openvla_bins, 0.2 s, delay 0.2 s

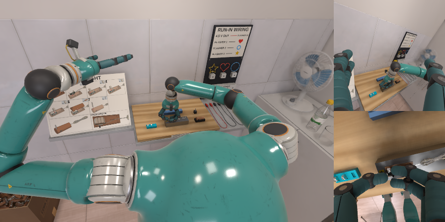R 13 52 1044, -6 79 62, 100 1 9, 3, tips 0 -11 129, 12 11 131, -12 8 129. L -187 -173 612, 44 -47 76, 88 5 -48, 126, tips 0 75 145, 12 -74 147, -12 -74 147. Base. Camera 731, 5 -79 -61

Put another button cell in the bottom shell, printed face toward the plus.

123 124 124 125 161 151 8 128 128 128 128 128 128 128 128 128 128 128 128 128 128 128 255 128 128 128 128 128 128 128 128 128 128 128 128
